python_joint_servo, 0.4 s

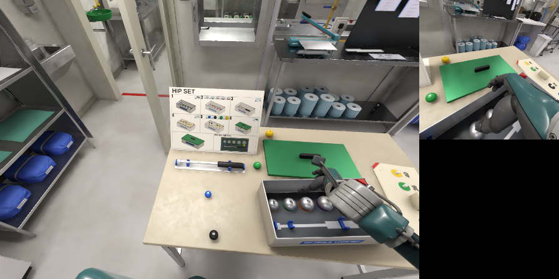R joints 38 61 -58 121 23 -67 102, 522 -187 147, 22 35 -91, 85 -53 0, 78, tips 15 1 124, 24 95 126, 6 94 125, -10 40 66, -22 39 60. Torso joints 773. Base. Camera 126 23 693, 63 24 -74, 36 -93 0
arm.servo_j([0.656, 1.062, -1.008, 2.116, 0.409, -1.175, 1.787])
arm.gripper.move(0.078)
arm.move_thumb(0.015, 0.001, 0.124)
arm.move_index(0.024, 0.095, 0.126)
arm.move_middle(0.006, 0.094, 0.125)
arm.move_ring(-0.010, 0.040, 0.066)
arm.move_little(-0.022, 0.039, 0.060)
torso.move(0.773)
base.move(0.000, 0.000, 0.000)

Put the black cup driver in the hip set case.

arm.servo_j([0.816, 0.845, -1.091, 2.066, 0.481, -1.286, 1.586])
arm.gripper.move(0.048)
arm.move_thumb(0.015, 0.014, 0.124)
arm.move_index(0.024, 0.078, 0.126)
arm.move_middle(0.006, 0.075, 0.125)
arm.move_little(-0.021, 0.039, 0.059)
torso.move(0.774)
